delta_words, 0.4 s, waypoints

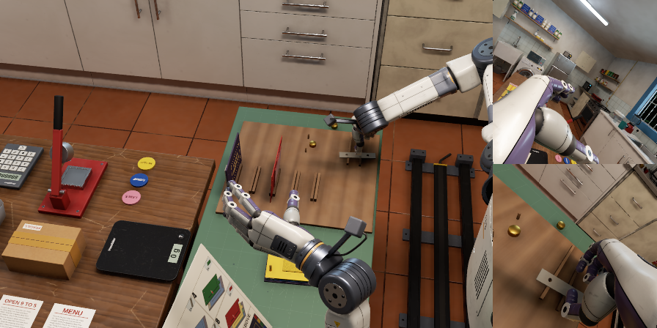R 268 1248 1314, 0 100 0, 9 0 100, 16, tips 17 25 106, 17 69 108, 6 43 74, -10 40 66, -22 39 59. L -2 817 748, -19 11 98, 93 34 14, 96, tips 15 12 123, 21 -106 124, 4 -106 125, -13 -107 122, -28 -104 102. Base. Camera 1304, -3 71 71, 100 4 0

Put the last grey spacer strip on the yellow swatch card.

R down 47 tipaway 0 close 1t500500500i500500500m500500500r500500500l500500500 L right 0 B500500500
